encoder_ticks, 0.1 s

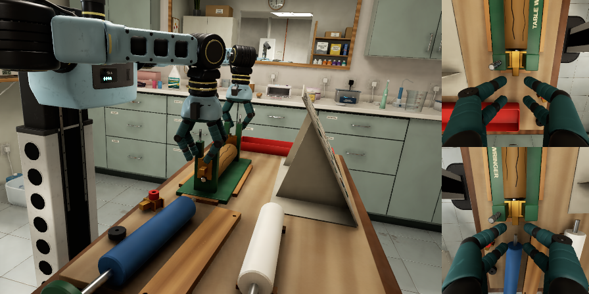R joints 92 51 -91 108 -86 87 -123, 457 -175 136, 0 7 -100, 100 0 0, 26, tips 19 -21 131, 19 21 131, -19 20 131, -19 -21 131. L joints 91 52 -89 109 -87 88 -123, 455 180 136, 0 -7 -100, -100 -1 0, 26, tips 18 21 131, 19 -21 131, -19 -22 131, -19 21 131. Torso joints 657. Base. Camera 666 -779 340, -25 93 -28, 96 28 6
3100,2624,1015,3274,1068,3041,649,26,19,-21,131,19,21,131,-19,20,131,-19,-21,131,3087,2638,1031,3286,1059,3048,652,26,18,21,131,19,-21,131,-19,-22,131,-19,21,131,657,0,0,2048

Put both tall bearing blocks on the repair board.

3080,2626,1004,3274,1049,3020,646,26,19,-21,131,19,21,131,-19,21,131,-19,-21,131,3066,2636,1019,3285,1038,3025,652,26,18,22,131,19,-21,131,-19,-22,131,-19,21,131,657,0,0,2048
